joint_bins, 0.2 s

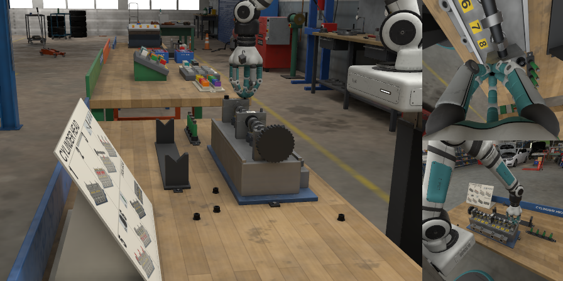R joints 30 19 119 0 42 43, 452 -228 194, 0 0 -100, 28 -96 0, 9, tips 0 -12 145, 10 -4 146, 7 10 145, -8 11 146, -12 -6 146. Torso joints 733. Base. Camera 825 1316 466, -16 -95 -26, -99 17 1

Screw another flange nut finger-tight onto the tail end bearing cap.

128 128 128 128 128 205 0 128 128 128 128 128 128 128 128 128 128 128 128 128 128 128 128 128 128 128
